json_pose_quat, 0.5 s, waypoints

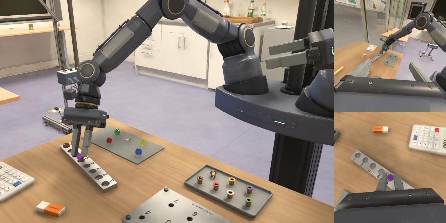R 692 -254 39, 44 30 -85, 58 -82 0, 18. L 396 124 318, 42 -87 -27, -89 -45 5, 110. Camera 997 433 447, -63 -68 -37, -73 68 0
{"right": {"position": [0.692, -0.254, 0.039], "rotation": [0.081, -0.916, -0.290, -0.264], "gripper": 0.018}, "left": {"position": [0.396, 0.124, 0.318], "rotation": [0.332, 0.686, -0.408, 0.502], "gripper": 0.110}}

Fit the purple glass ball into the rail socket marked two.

{"right": {"position": [0.685, -0.199, 0.079], "rotation": [0.065, -0.934, -0.228, -0.269], "gripper": 0.000}, "left": {"position": [0.396, 0.124, 0.319]}}
